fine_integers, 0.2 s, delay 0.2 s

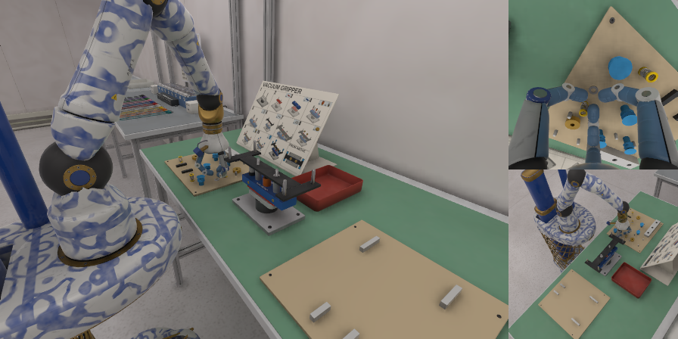R 409 162 876, 0 0 -100, -8 100 0, 18, tips 0 -17 132, 15 8 132, -14 9 131. Base. Camera 92 -544 1269, 49 75 -44, 83 -56 -1
40904,16202,87641,1322,-31372,74,1795,0,-1741,13218,1453,831,13167,-1434,870,13146,0,0,0

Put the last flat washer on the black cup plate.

40928,16134,85699,1316,-31382,81,1887,0,-1687,13199,1553,831,13267,-1534,870,13246,11,-3,0
